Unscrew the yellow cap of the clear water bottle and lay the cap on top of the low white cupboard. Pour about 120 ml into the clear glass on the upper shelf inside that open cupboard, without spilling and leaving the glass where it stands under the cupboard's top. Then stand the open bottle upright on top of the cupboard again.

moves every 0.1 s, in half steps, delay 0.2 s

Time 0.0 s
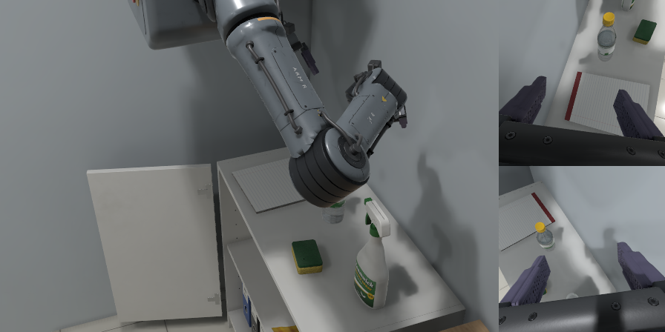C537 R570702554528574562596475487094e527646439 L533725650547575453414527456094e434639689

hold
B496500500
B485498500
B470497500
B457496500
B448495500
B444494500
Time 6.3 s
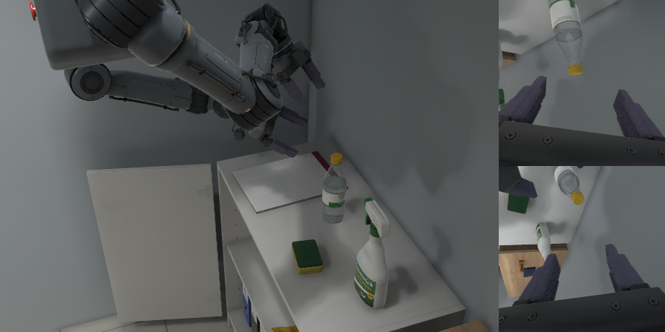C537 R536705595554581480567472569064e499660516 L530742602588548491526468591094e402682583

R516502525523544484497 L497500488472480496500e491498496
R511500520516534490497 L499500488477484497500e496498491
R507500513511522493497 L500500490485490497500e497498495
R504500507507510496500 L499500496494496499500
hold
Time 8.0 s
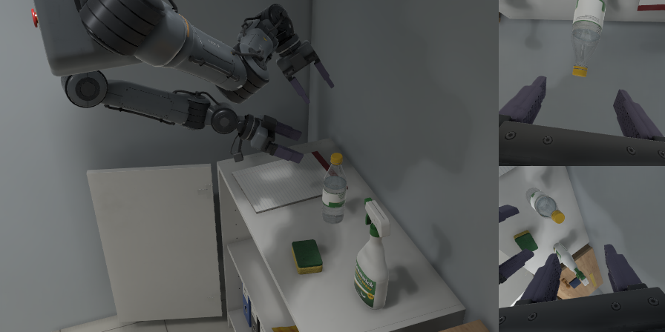C537 R541711603555579472584448517061e493658533 L529748597591542498503500600094e401686579

R500540500e500540500 L500540500e500540500
R500540500e500540500 L500540500e500540500
R502538500e500538500 L500540500e500540498
R500538500e500540500 L500538500e500540498
R500540500e502540500 L500538500e500540500
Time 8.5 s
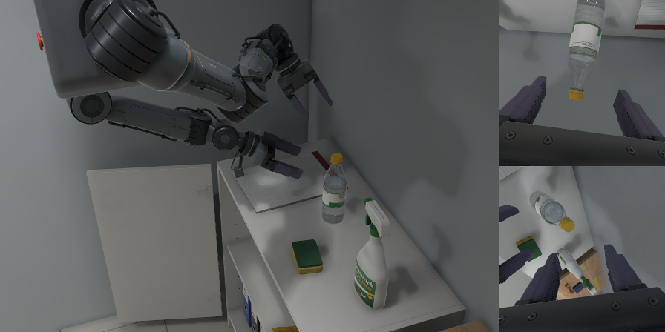C537 R541723603555579472584448517061e492667533 L529759597591542498503500600094e401695579

R500540500e502540500 L500540500e498540500
R500534500e504538499 L500534500e498540499
R500522502e506534499 L500522500e495536495
R500510500e506518499 L500510498e495518497
Re502504500
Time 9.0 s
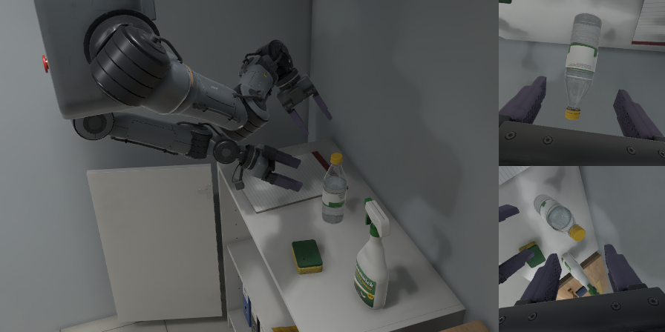C537 R542733603555579472584448517061e493680532 L529770597591542498503500600094e401708579

hold
hold
R500502500 L500502500
L502504501500500500496
R502504500500500502500 L510510500
R505508497504500507497 L520518499500500500495
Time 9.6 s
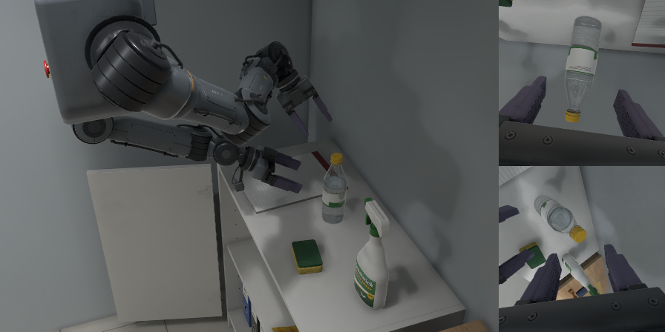C537 R541733603555579472584448517061e493681532 L529770597591542498503500600094e400709579

R511512493507500513500 L538532495
R515516492508500517500 L552546496
R517518492509500520500 L567552494500498500495
R516522490512500524500 L575554496
R518522488514500523496 L575548494500500500496
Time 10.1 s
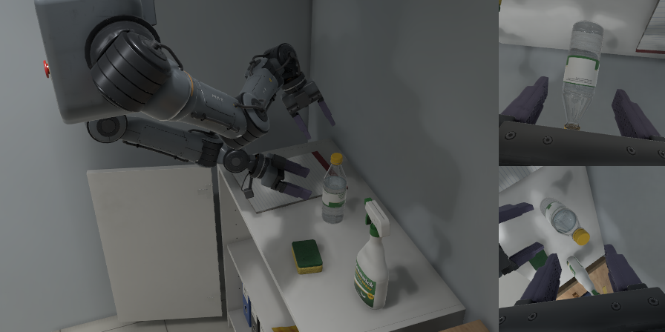C537 R544736602547585476588455515061e493683531 L537777596591542498503500600089e410711582

R518522489513500521500 L565536499
R509514496508500515500e500508490 L535522500
Re505506488 L508508498
hold
hold
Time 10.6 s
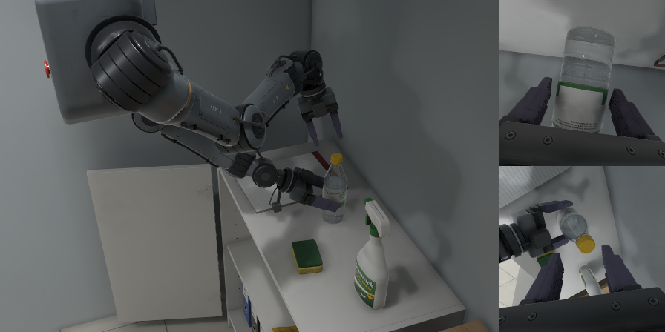C537 R548741599529594485595473512054e491686528 L555788596591541498502500600080e435709590

R505504497503500505497e502502493 L509504502500500502495
R513514493508500517500e501502494 L523510501
R515516492510500516500 L526510498
R505508497506500509500 L514506499
L500504500498500500495
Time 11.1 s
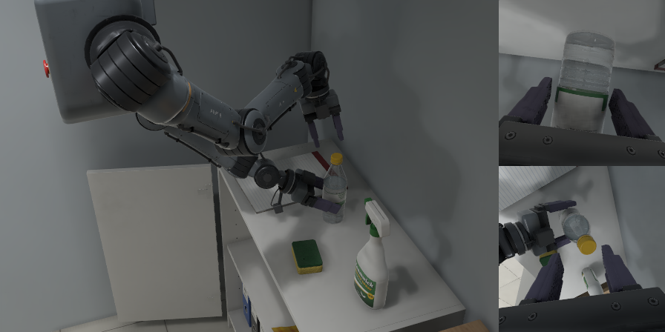C537 R549743598523596487597478511054e492687526 L557789596591542498502500600080e438708591

R501504498501500504500
R513510495505500513500 L506500501500500500495
R517516492511500520500e512488505 L508502500
R514518490511500520500e515486503 L506504499500500500495
R512514491508500517500e514486505
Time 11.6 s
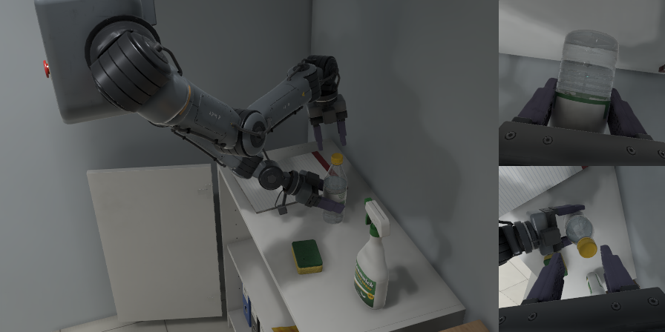C537 R551746597513599493599488510051e493685527 L559790596591542498502500600066e443706593

R507510496507500513500 L498504499500500500495
R503506497506500507500
R501502498503500503500 L500504500500500502495
hold
L500504500500500500495
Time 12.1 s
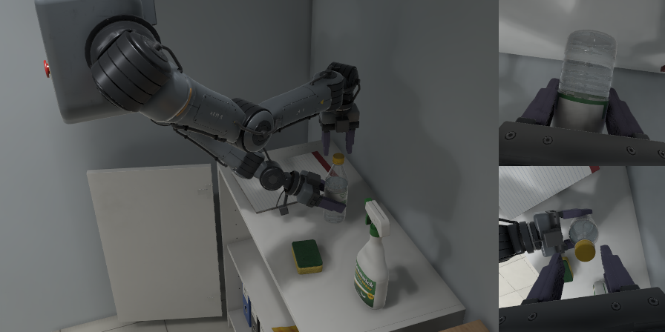C537 R554749596501600500600499510051e494683528 L560790596591542498502500600061e443706593

L500504500500500500504
hold
hold
R502506500500500500495
R502512500500500500493
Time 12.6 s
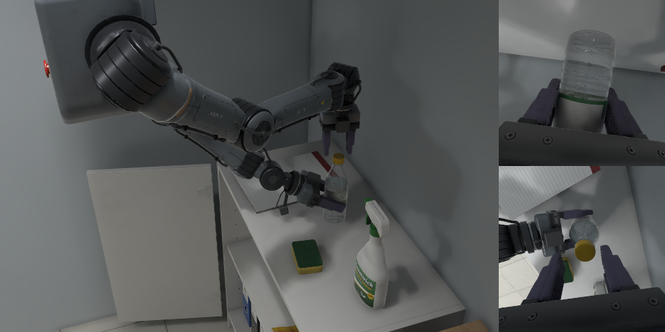C537 R554749596500600500600500510051e495683528 L560790596591542498502500600059e443706593

R502518500
R504522501
R504520499
R504516499
hold
